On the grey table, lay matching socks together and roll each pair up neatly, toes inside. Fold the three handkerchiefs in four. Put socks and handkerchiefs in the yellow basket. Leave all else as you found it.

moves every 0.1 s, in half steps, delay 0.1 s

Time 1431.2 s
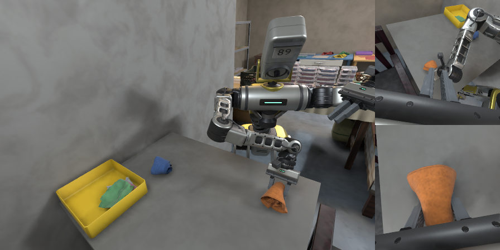C527 R576654377469587461422500562043e525585405 L613572382424564488484500599014e715567414

R498486500
R498480500
R496476500
R496476500
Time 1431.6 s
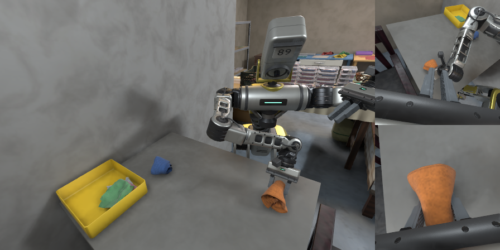C527 R576652377469587461422500562043e524584405 L613572382424564488484500599014e715567414

R496478500
R496478500
R494476499
R492476499e492478503
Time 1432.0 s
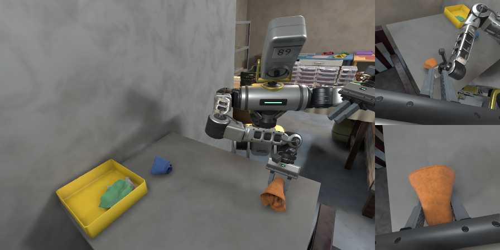C527 R575647377469587461422500562043e523581405 L613572382424564488484500599014e715567414

R492478499
R492478499
R492478499
R492478499
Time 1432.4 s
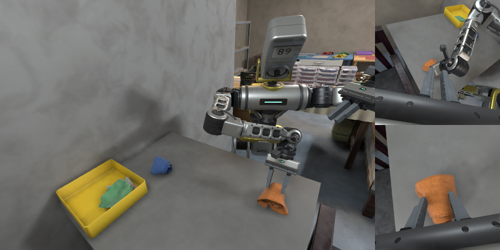C527 R574642377469587461422500562043e521578406 L613572382424564488484500599014e715567414

R490480501
R490480501
R492484499
R496490500
